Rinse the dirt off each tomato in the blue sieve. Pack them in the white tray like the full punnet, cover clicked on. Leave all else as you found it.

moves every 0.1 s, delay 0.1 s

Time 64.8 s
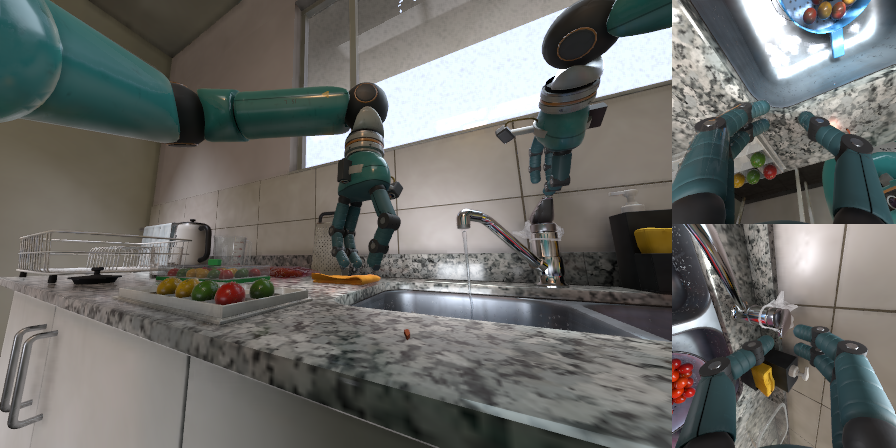C491 R600465353540557572528418549021t500480645i512519647m488519647e611444246 L511500329495600493553497415031t500525646i512477647m488476647e440445333 E529491

L532538508498516501500
L529540507498515501500
L528542506498515501500e534522503
L526541506498514501500e532522501
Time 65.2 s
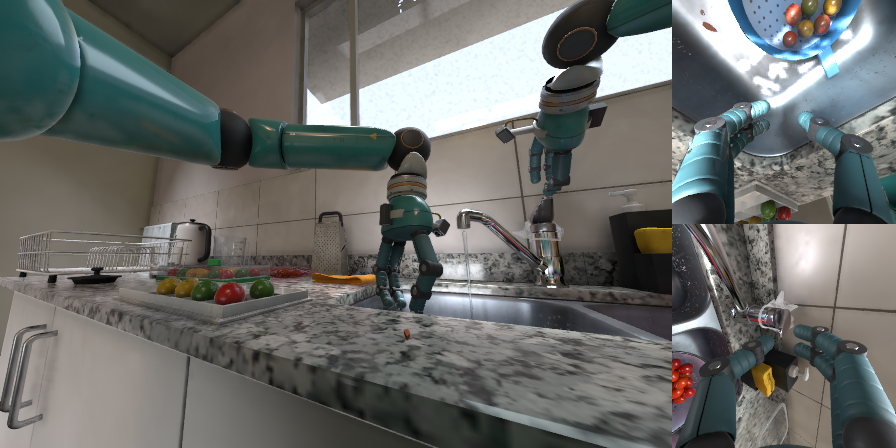C491 R600465353540557572528418549021t500480645i512519647m488519647e611444246 L525516333490599491532494406031t500525646i512477647m488476647e457454336 E529491

L524538506498513501500e530520499
L519530505498511500500e524518498
L513521503499507500500
L507511501500504500500
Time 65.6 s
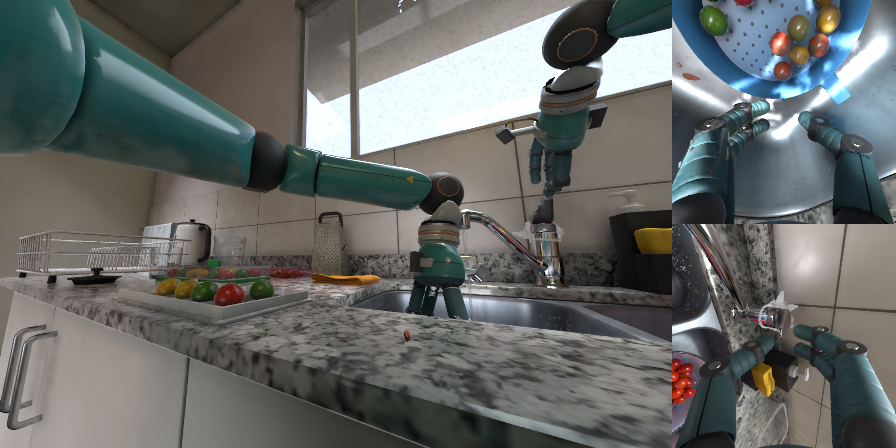C491 R600465353540557572528418549021t500480645i512519647m488519647e611444245 L536533335486598489512491401031t500525646i512477647m488476647e472464336 E529491

hold
hold
hold
hold
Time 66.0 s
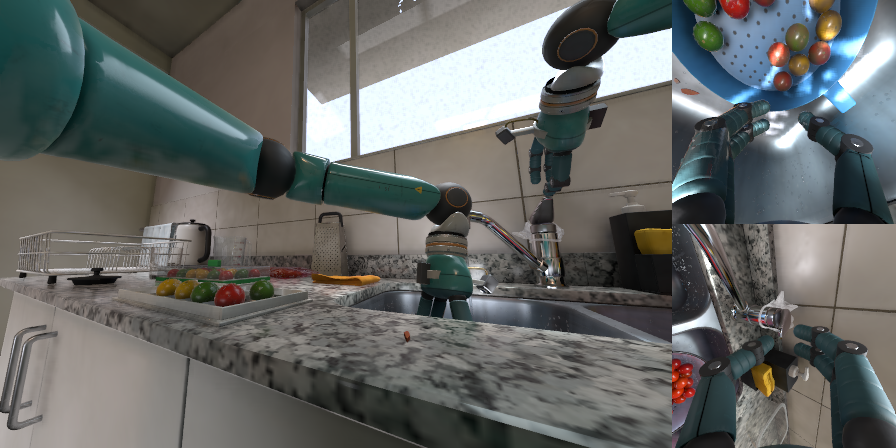C491 R600465353540557572528418549021t500480645i512519647m488519647e611444245 L537535335486598490510491401031t500525646i512477647m488476647e472465336 E529491

hold
L507506500
L513513500
L514520499
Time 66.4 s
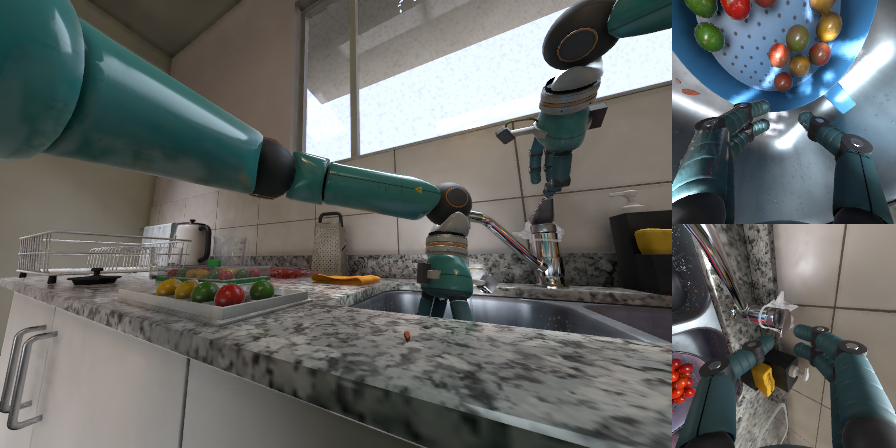C491 R600465353540557572528418549021t500480645i512519647m488519647e611444245 L538535335486599490510491401031t500525646i512477647m488476647e473466335 E529491

L510523499
L505520499
L502516500
L500514500
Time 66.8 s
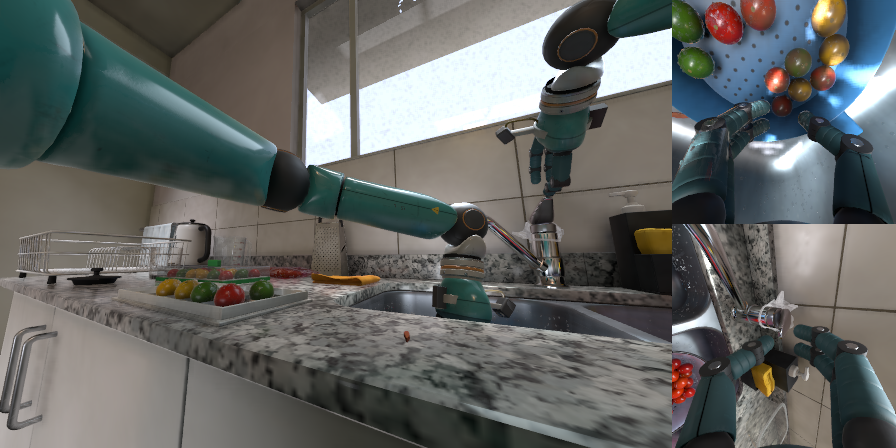C491 R600465353540557572528418549021t500480645i512519647m488519647e611444245 L543544335486598490510491401031t500525646i512477647m488476647e479471334 E529491

L500512500t500495500i500504500m500504500
L500508500i500505500m500505500
L500505500t500494500m500505500
Lt500499500i500501500m500501500
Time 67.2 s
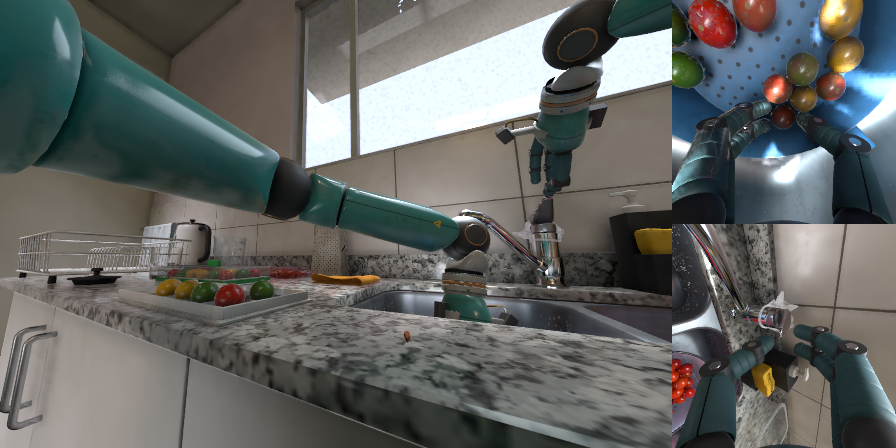C491 R600465353540557572528418549021t500480645i512519647m488519647e611444245 L543549335486598490510491401024t500521646i512480647m488479647e479474334 E529491

Lt500496498i500502499m500502499
Lt500494498i500503499m500504499
hold
Lt500494498i500503499m500506498
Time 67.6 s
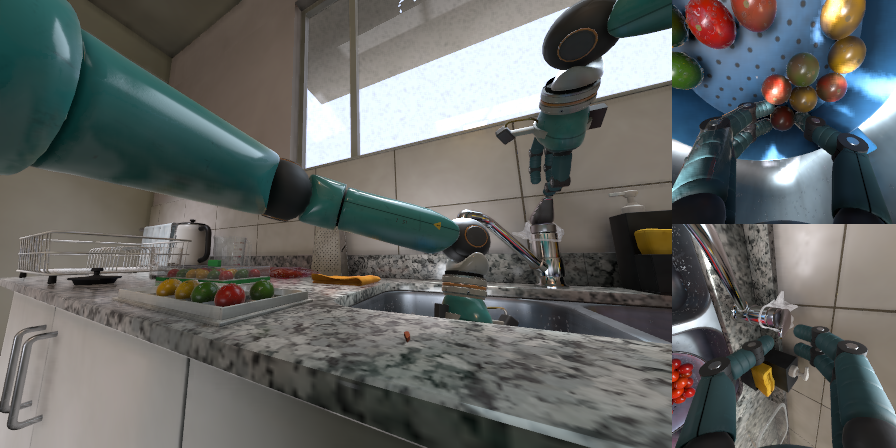C491 R600465353540557572528418549021t500480645i512519647m488519647e611444245 L543550335486598490510491401022t500519645i512482646m488480647e479474334 E529491

Lt500497499i500502500m500504499
hold
L500498500499499499500m500504499
L499490500499498496500
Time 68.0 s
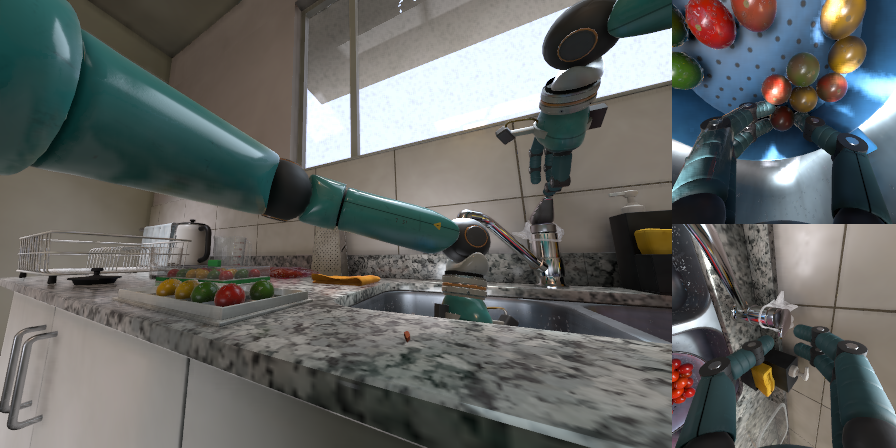C491 R600465353540557572528418549021t500480645i512519647m488519647e611444245 L543550335486598490510491401021t500519645i512482646m488480646e479474334 E529491

L500482501498498493500
L502474505497497489500
L506473510496496486500
L513479519496495485500
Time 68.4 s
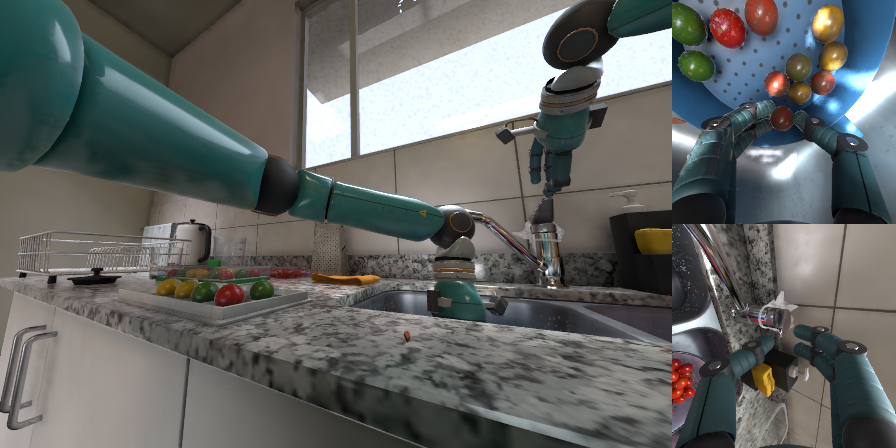C491 R600465353540557572528418549021t500480645i512519647m488519647e611444245 L543543336496599487512487402021t500519645i512482646m488480646e473471336 E529491

L520488526496495485500
L524493531496495485500
L525495533496495485500
L524496531497495485500
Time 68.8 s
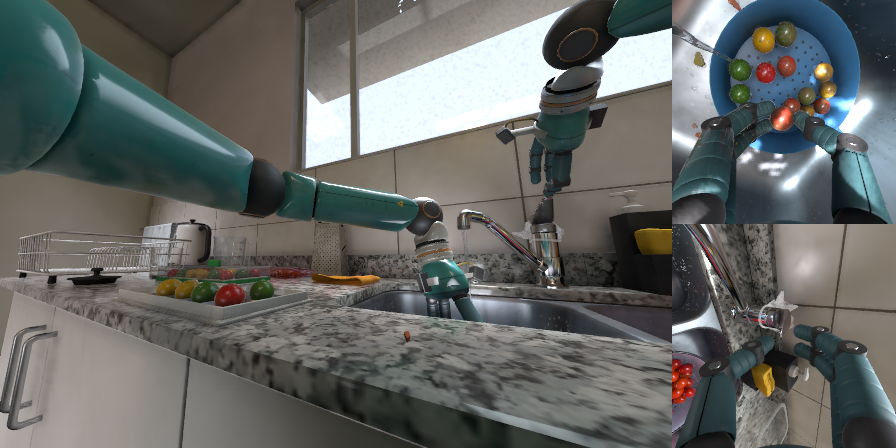C491 R600465353540557572528418549021t500480645i512519647m488519647e611444245 L551536346519596481516478404021t500519645i512482646m488480646e469473337 E529491

L521497529498496486500i500502499
L517497523498497489500t500495499
L512498516498497492500t500496499
hold
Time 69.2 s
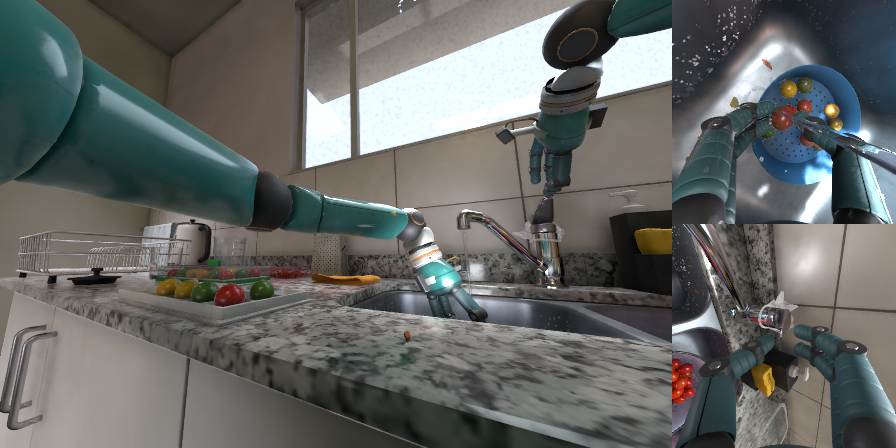C491 R600465353540557572528418549021t500480645i512519647m488519647e611444245 L561534359540589478516470406021t500519645i512482646m488480646e473479336 E529491

L501500502
L500500500501500500500
hold
hold
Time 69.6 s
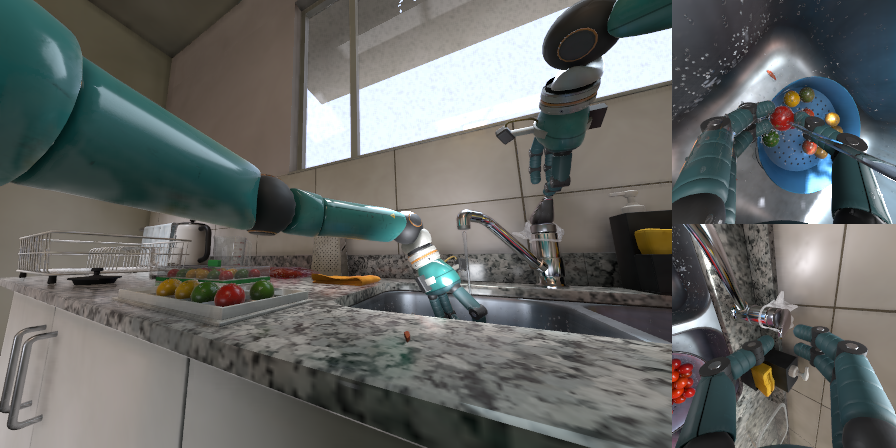C491 R600465353540557572528418549021t500480645i512519647m488519647e611444245 L562534360542588479517469406021t500519645i512482646m488480646e473480336 E529491

hold
hold
L492493497500500501500e491490503
L482486493501500503500
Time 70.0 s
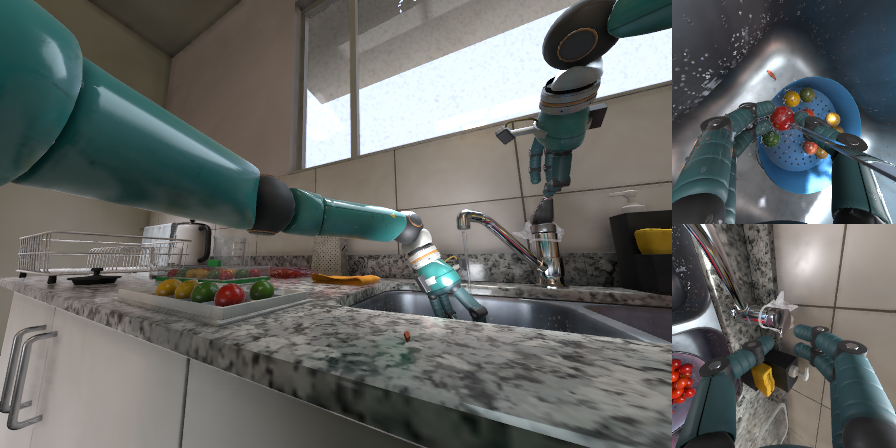C491 R600465353540557572528418549021t500480645i512519647m488519647e611444245 L562534360542588479517470406021t500519645i512482646m488480646e471478337 E529491

L472478489502500505500
L466473486503500506500
L463470485503500506500
L462471485503500507500t500495498m500505499
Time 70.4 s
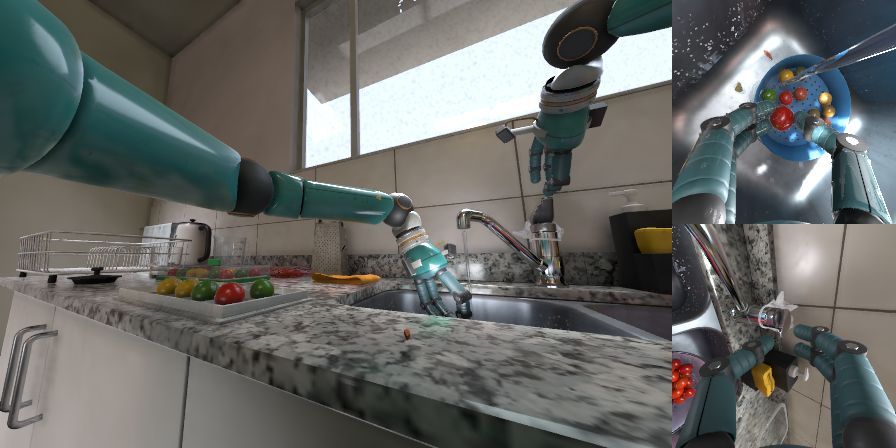C491 R600465353540557572528418549021t500480645i512519647m488519647e611444245 L551525356537591482519474405021t500519645i512482646m488480646e461471339 E529491

L462471485502499507500t500494498i500503499
L462470485502499507500m500506499
L462469485503500507500
L462470485503500507500m500506498
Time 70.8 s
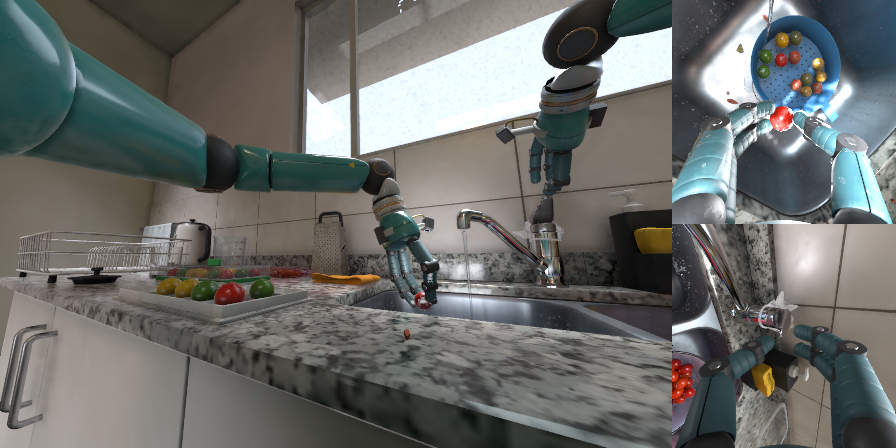C491 R600465353540557572528418549021t500480645i512519647m488519647e611444245 L535513349528595487522480404020t500518645i512482646m488480647e447461338 E529491

L461471484502500507500
L461474484502500507500
L459479484503500508500e472483489
L456484483503500508500
